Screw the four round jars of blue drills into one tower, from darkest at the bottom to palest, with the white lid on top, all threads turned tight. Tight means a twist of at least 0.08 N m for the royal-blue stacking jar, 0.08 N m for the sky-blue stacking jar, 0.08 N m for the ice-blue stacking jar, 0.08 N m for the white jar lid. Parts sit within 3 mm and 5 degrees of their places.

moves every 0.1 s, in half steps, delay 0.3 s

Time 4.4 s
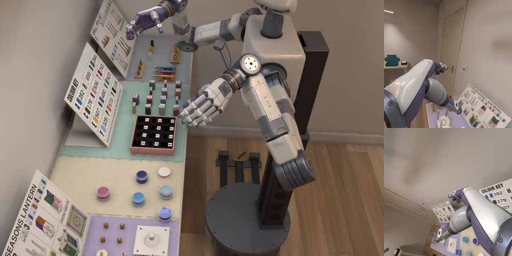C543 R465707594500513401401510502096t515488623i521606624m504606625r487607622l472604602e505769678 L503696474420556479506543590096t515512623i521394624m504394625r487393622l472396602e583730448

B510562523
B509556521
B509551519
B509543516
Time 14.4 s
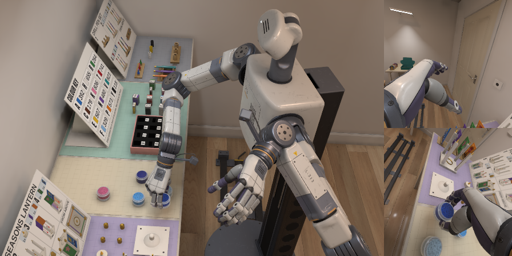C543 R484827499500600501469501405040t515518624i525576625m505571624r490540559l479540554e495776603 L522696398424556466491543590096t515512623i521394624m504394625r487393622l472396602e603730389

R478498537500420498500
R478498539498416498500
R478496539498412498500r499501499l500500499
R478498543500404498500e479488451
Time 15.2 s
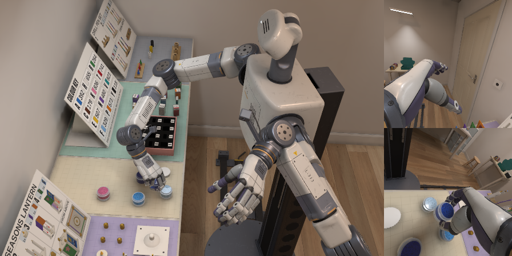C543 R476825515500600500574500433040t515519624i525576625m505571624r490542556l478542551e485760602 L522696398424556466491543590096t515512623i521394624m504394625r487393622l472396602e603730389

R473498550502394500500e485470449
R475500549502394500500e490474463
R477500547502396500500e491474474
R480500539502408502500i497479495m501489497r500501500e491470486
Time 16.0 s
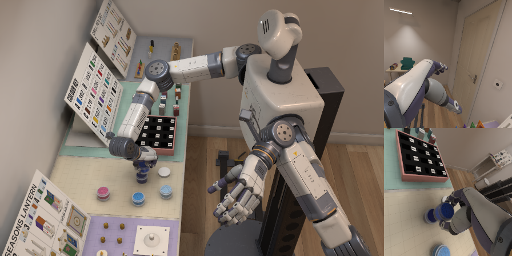C543 R466825536500600499567500575040t515519624i525576625m506572624r490543556l478541551e479750584 L522696397424556466491543590096t515512623i521394624m504394625r487393622l472396602e603730389

hold
hold
R490516501m500493498
R482532501498500500500
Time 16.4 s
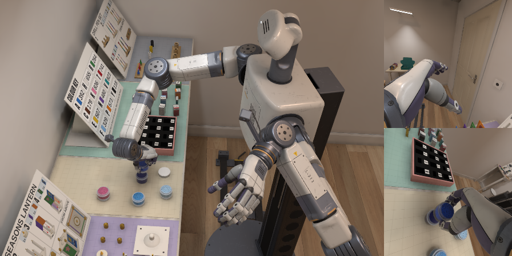C543 R465824537500600500559500581041t515518624i525576625m506572625r490543556l478541551e478746583 L522696397424556466491543590096t515512623i521394624m504394625r487393622l472396602e603730389

R484536503
R490528501
R496520500
R500514500
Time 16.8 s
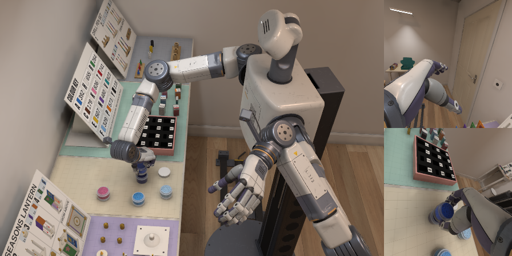C543 R463829537500600500559500580041t515518624i524576626m506572625r490544556l478541551e478748582 L522696397424556466491543590096t515512623i521394624m504394625r487393622l472396602e603730389

R500510500500500502500
R500512500500506502500t502527493i497482496m501492498
R500512500500542500500t502531491i497481495m501491497
R500512500498582500500t503534490i497479495m500490497e505520522
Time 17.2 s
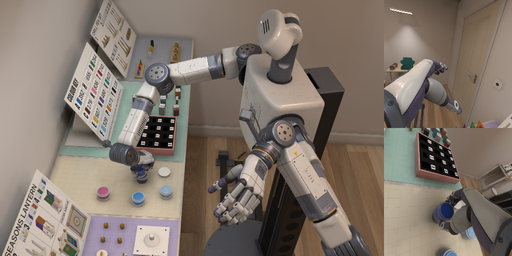C543 R462832537500600500559500581041t515518624i524576625m506571625r490544556l478541551e479750580 L522696397424556466491543590096t515512623i521394624m504394625r487393622l472396602e603730389

R500514500498602500500e508522538
R500512500498606500500e509522552
R502514500498606500500t505534490e512522565
R502514500498606500500e517518581
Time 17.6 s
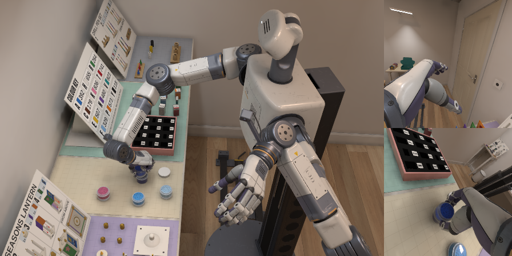C543 R462833537500600500585500552040t514518624i524575625m506571624r490544556l478541551e480752582 L522696397424556466491543590096t515512623i521394624m504394625r487393622l472396602e603730389

R500514500500608500500e521516587
R498514500500608500500e527514593
R498510504500606502500e534508598
R500512506500608502500t505533490i498481496m500486496e537504598
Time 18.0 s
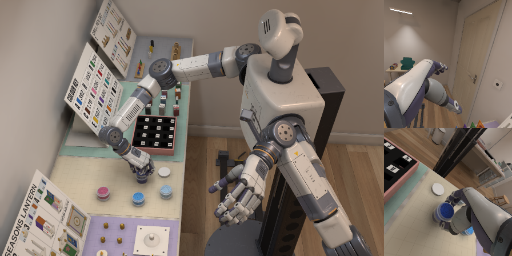C543 R462833537500600500598500479040t513518624i524575625m506572624r490544556l478541551e482755595 L522696398424555466491543590096t515512623i521394624m504394625r487393622l472396602e603730389

R500514506500606500500e539498590
R500514506498604500500e536490578
R500514504498594500500
R502514504500580498500
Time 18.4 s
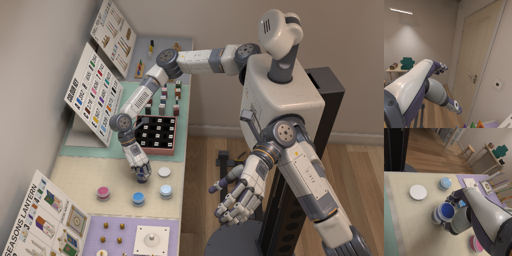C543 R462833536499600501556501417040t511519624i525576625m506572624r490544556l478541551e488756614 L522696397424555466491543590096t515512623i521394624m504394625r487393622l472396602e603730389

R502514504500570498500
R502514502500564498500t509532491
R504514502500560500500
R506514502500562500500
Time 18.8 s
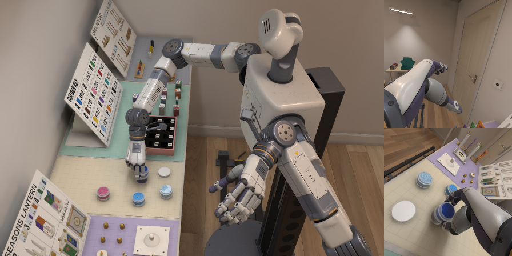C543 R462833537499600501495501400040t510519624i526575625m506572624r490544556l478541551e493753627 L522696398424555466491543590096t515512623i521394624m504394625r487393622l472396602e603730389

R506512500498570498500
R504512498500580498500
R502512498500590500500
R500512496500600502500
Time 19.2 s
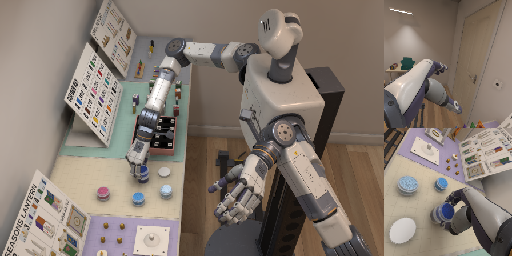C543 R462833537500600500452500412040t512518624i525575625m505571624r490544556l478541551e497754631 L522695398424556466491543590096t515512623i521394624m504394625r487393622l472396602e603730389

R498512498500606500500e509574445
R498512498500604500500e500568432
R498510498500568500500t505534490e499544448
R498510500502530500500
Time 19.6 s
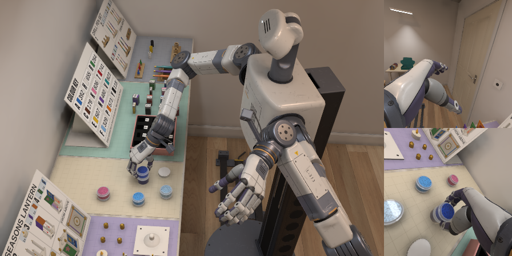C543 R462833537500600500408500461040t513518624i525574625m505571624r490544556l478541551e503768629 L522695398424555466491543590096t515512623i521394624m504394625r487393622l472396602e603730389

hold
hold
R496506502t505528493i497486497m500490496
R496502502t502511499i499495499m500496499
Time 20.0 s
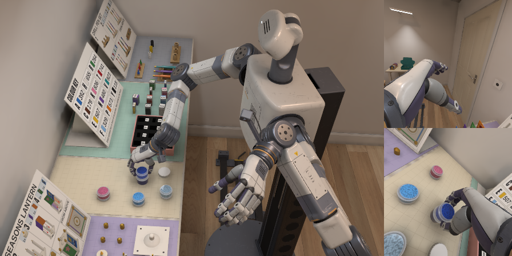C543 R462833537500600499400500500040t512517624i525574625m505571624r490544556l478541551e503777619 L522695397424556466491543590096t515512623i521394624m504394625r487393622l472396602e603730389

R496500500t500499500i500501500m500501500
R496500500500492500500t499497500i500503500m500503500
R498498500500454500500t500496499i500505500m500505500
R500496500500414500500t501493499i499509500m500511500r500499502l500499501
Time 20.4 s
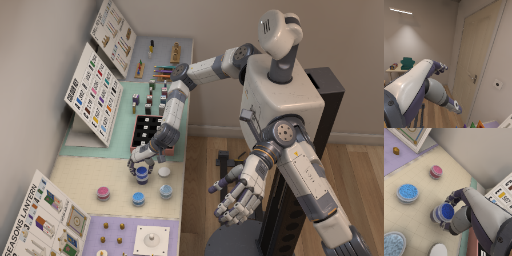C543 R462833537500600500400500500042t512516624i525575625m505571624r490544556l478541551e503777619 L522696397424556466491543590096t515512623i521394624m504394625r487393622l472396602e603730389

R502494502500392500500t502495500i499506500m501509501r500497504l501498505e494426564
R502494502500390500500t502498501i499502500r500497507l501499504
R500494500498404500500t502501501r500499503l501499506
R500496498498422498500r500500502e470430508
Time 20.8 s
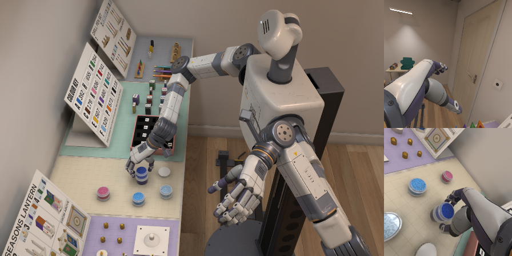C543 R462833537500600501405500469052t512512624i525580625m505577625r490543556l478541551e503772625 L522696397424556466491543590096t515512623i521394624m504394625r487393622l472396602e603730389

R500498500498432498500r500500502l500499504
R498498502498436500500l500500502
R498500502498438500500r500500502
R498500500500440500500r500500502
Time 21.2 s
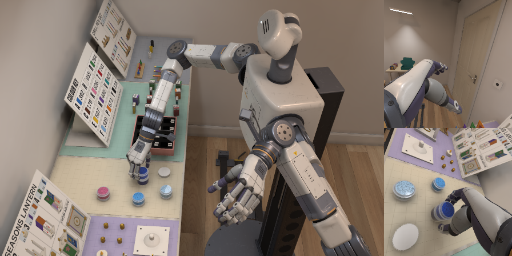C543 R462832537500600501452501412058t515510624i524583625m506583625r490541562l479539558e498757631 L522695397424556466491543590096t515512623i521394624m504394625r487393622l472396602e603730389

R500500500500440500500r500500502e483498475
R502500500500430500500
R502498498500418500500
R502500498500406498500e475522439
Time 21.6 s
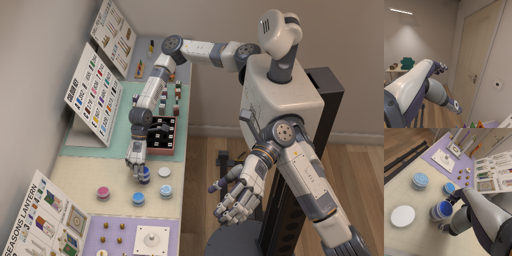C543 R462832537500600501494501400058t515510624i524583625m506583625r490541565l478539559e493749628 L522696398424556466491543590096t515512623i521394624m504394625r487393622l472396602e603730389

R500500500500396498500
R500500500500392500500e465506412
R500500500500390500500
R500500500500386500500e470496397
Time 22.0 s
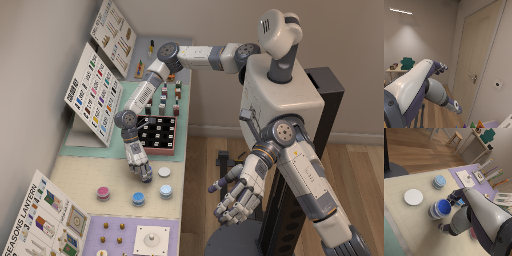C543 R462832537500600501545501411058t515510624i524583625m506583625r490541565l478539559e489752619 L522695398424556466491543590096t515512623i521394624m504394625r487393622l472396602e603730389

R500500500502386500500
R498500502502388502500e483486413
R498500502502388502500
R498500502502388502500e490480436
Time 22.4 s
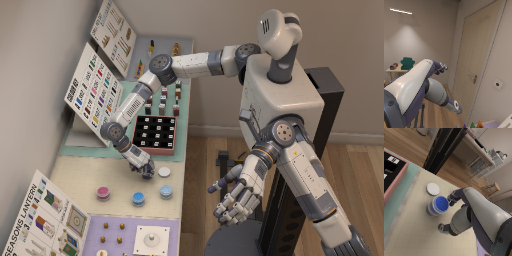C543 R462832537500600499598499481058t515510624i524583625m506583625r490541565l478539559e482753600 L522696397424556466491543590096t515512623i521394624m504394625r487393622l472396602e603730389

R498500500502388502500
R498500500502410500500
R498502500500452500500
hold
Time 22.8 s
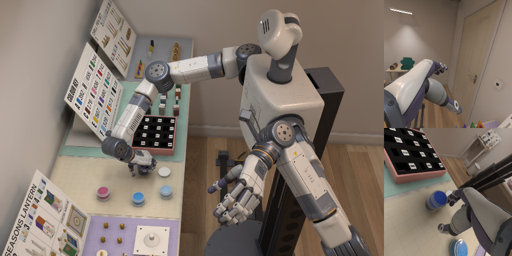C543 R462832537500600500581500558058t515510624i524583625m506583625r490541565l478539559e479751584 L522696397424556466491543590096t515512623i521394624m504394625r487393622l472396602e603730389

hold
hold
Rt500511500i500489500m500489500
R502502500t500512500i500488500m500488500
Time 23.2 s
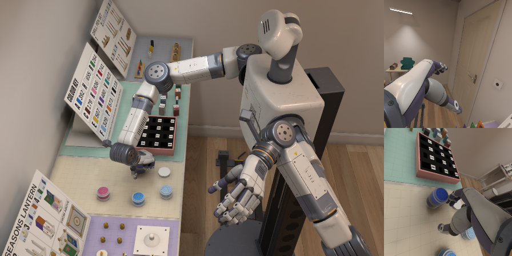C543 R462832537500600500559500581057t515510624i524583625m506583625r490541565l478539559e479749580 L522696397424556466491543590096t515512623i521394624m504394625r487393622l472396602e603730389

Rt500511500i500488500m500488500
R500502500500506500500t500505500i500495500
R498504500500542500500t500503500i500496500m500496500e502506506
R500506500500582500500t500504500
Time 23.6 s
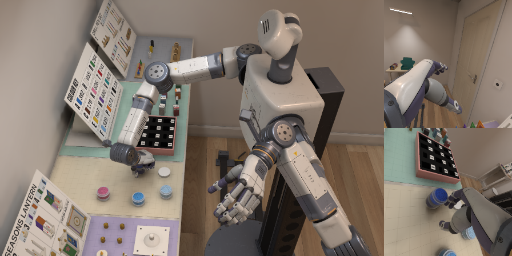C543 R462832537500600500559500581041t515518625i524575625m506574626r490541565l478539559e479749580 L522696397424556466491543590096t515512623i521394624m504394625r487393622l472396602e603730389

R500508502500602500500t501503499m500498499
R500508502500606500500t501510498i499495499m500495498r500500498l501500498e507520552
R500504500500604500500t500501500i500499500m500501500r500500501l501500500e507512562
R500500500498606500500m500502501
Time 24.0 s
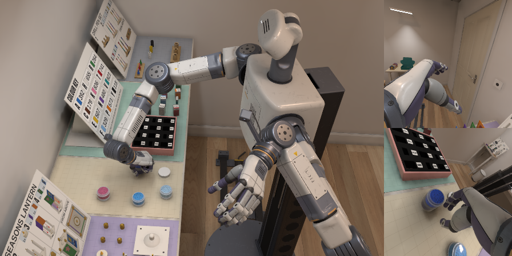C543 R462833537500600500586500552028t515525625i524568625m506567625r490541565l478539559e479750582 L522696397424556466491543590096t515512623i521394624m504394625r487393622l472396602e603730389

R502500500498604500500l500500501
R500500500498604500500i500501500e523506593
R500500500498604500500
R500500500498606502500e531492594
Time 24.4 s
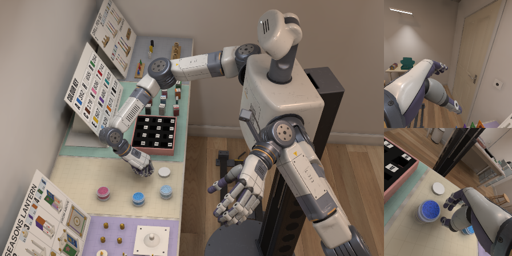C543 R462834537500600501599500487024t515528624i524566625m506567625r490540566l479539559e481754595 L522696397424556466491543590096t515512623i521394624m504394625r487393622l472396602e603730389

R502502500500604502500
R502500500498600500500
R502500500498590500500e523474557
R502502500498580502500t501499500
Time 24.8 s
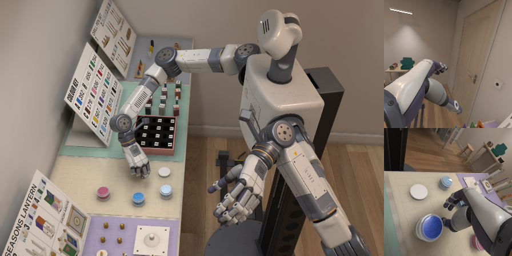C543 R462834537500600501554501416026t515527624i524567625m506567625r490541566l479539559e487754614 L522696398424556466491543590096t515512623i521394624m504394625r487393622l472396602e603730389

R502500498498566502500
R504500498498558500500e511496519
R502500498500556500500e525530523
R502502498500560500500
